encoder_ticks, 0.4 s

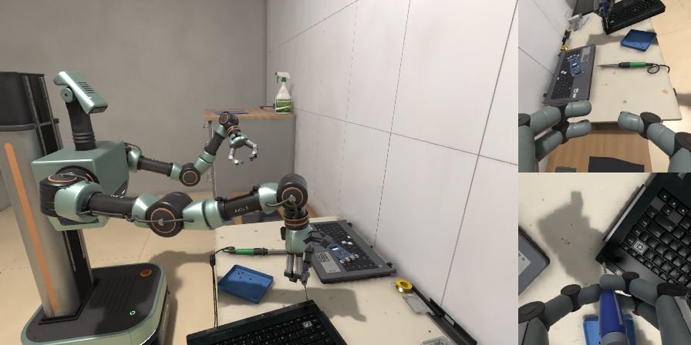R joints 79 20 30 4 -101 113, 696 -459 111, 14 -5 -99, -66 -75 -6, 2, tips 0 -11 129, 12 3 130, -12 12 131. L joints 64 3 84 54 -115 27, 626 92 271, 25 -71 -66, -93 0 -36, 26, tips 0 22 130, 12 -21 131, -12 -21 131. Torso joints 243. Camera 486 -1007 575, 16 94 -30, 98 -17 -1
2947,2279,2394,2096,896,3336,2,0,-11,129,12,3,130,-12,12,131,2772,2082,3002,2663,739,2356,26,0,22,130,12,-21,131,-12,-21,131,243

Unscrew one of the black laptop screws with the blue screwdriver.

2953,2276,2354,2089,925,3147,0,0,2,122,12,4,133,-12,-11,109,2774,2080,2997,2659,739,2353,27,0,22,130,12,-21,131,-12,-21,131,242
